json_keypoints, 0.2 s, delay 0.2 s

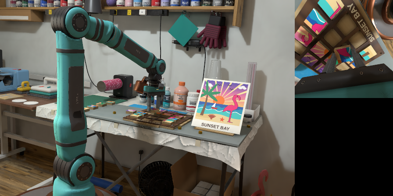R 548 97 80, 0 1 -100, -100 5 0, 47. Camera -438 -1140 440, 60 78 -19, 80 -60 5
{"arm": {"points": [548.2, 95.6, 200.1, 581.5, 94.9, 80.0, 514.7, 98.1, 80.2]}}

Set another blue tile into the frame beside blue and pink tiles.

{"arm": {"points": [574.0, 47.5, 182.8, 600.7, 59.8, 63.0, 548.2, 35.6, 62.7]}}
